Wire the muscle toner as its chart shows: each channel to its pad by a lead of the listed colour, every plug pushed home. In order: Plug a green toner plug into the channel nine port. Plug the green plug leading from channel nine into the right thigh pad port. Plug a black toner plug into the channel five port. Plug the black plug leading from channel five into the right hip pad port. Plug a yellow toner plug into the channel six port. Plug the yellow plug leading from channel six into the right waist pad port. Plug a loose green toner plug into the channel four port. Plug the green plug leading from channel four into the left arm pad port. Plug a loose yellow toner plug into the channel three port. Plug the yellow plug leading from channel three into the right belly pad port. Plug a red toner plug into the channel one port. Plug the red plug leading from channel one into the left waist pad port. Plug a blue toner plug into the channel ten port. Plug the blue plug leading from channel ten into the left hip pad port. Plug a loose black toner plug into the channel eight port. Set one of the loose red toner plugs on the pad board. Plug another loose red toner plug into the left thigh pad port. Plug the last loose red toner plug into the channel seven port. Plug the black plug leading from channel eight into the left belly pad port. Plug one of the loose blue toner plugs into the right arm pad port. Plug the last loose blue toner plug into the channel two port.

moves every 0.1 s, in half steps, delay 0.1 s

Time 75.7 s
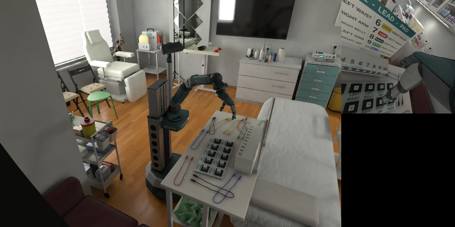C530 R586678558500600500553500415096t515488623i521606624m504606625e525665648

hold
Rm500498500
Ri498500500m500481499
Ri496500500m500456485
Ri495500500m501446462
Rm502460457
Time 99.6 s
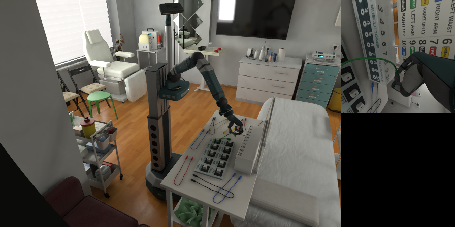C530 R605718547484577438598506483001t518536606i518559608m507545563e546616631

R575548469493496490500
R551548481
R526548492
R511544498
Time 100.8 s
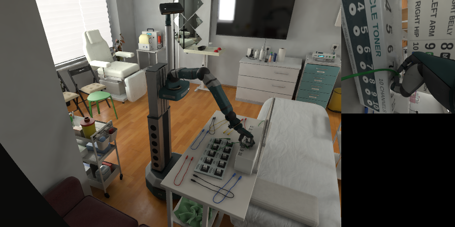C530 R620735541490576435599500485007t517531607i518563608m507545563e553634626

hold
R499504494
R497508488t500503500i500496500m499499511
R498508489t500502499i500498499
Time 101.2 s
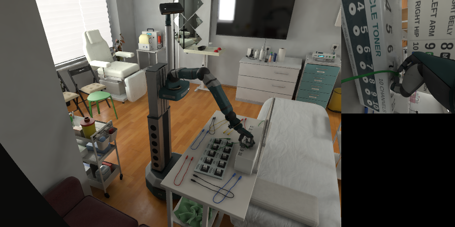C530 R619735540490576435599500485007t517532606i518563607m507545563e553635626

R499506494500500500500t501504499i501497499m500499506
R498506499t501505498i500497499m500500497
Rm500500497
Ri500496499m500500497
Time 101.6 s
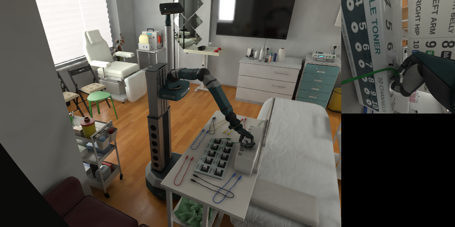C530 R620735539490575435599500484002t517535605i518561606m506543570e553636626

R498506499497498500500m500500497
R497506500486492502500i501496499
R497506500475486504500i500497499
R497506500480490503500t500501500i500499500m500500501
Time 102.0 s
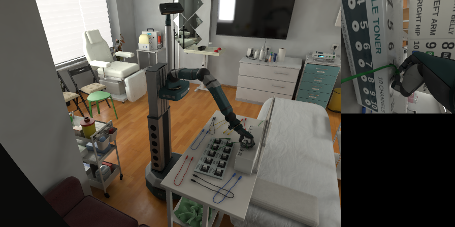C530 R620735539492570429599500488001t518536605i518560607m506543567e553636626

R497506500492496501500t500498501i500501501m500500508
Rt500501500i500499500m500500506
Rt501503499i501496499m500501501
Rt501505499m500500497
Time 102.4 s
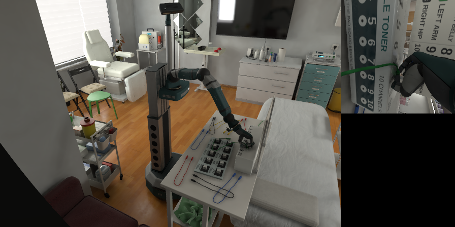C530 R620735539494566425600499492001t517535605i518560607m506543572e553636626

Rm500500497
Rm500500497
R498502499m500500497
R498490499i501495498m500500497
